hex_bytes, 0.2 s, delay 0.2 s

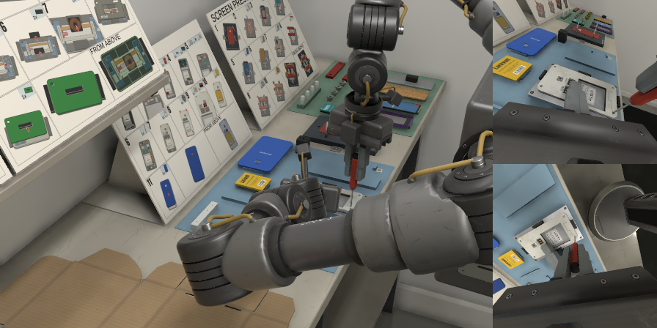R 233 719 1277, 0 100 0, 78 0 -63, 14. L 166 789 1316, 21 42 88, 97 0 -23, 0. Base. Camera 823, 2 49 87, 100 -4 0

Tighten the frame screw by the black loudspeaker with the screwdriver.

7FE7FF7F17FE8022FBFF5800800800800800800FFD800800800
